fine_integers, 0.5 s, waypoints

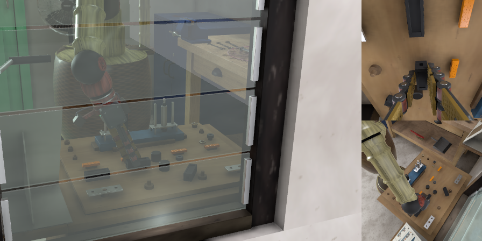R 666 -137 58, 3 39 -92, -100 7 0, 20. Base. Camera 1772 -566 596, -83 43 -34, 45 89 2
66613,-13703,5832,-19273,20589,3875,2032,0,0,0

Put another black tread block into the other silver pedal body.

59592,-5085,12607,-22262,23802,-2071,48,11,1,-1
